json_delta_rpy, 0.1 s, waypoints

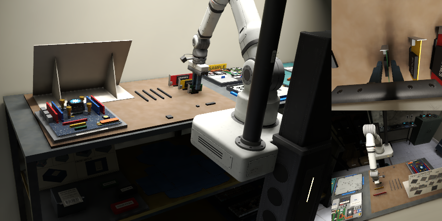R 578 -115 900, 3 0 -100, 100 1 3, 21. Base. Camera -696 832 1430, 78 -48 -39, -50 -86 6

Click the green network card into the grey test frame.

{"arm": {"position": {"x": 0.1, "y": 0.1, "z": 0.5}, "rotation": {"roll": -0.1, "pitch": 0.5, "yaw": 0.3}, "grip": 0.00}, "base": {"forward": 0.2, "left": 0.1, "turn_left": 0.0}}
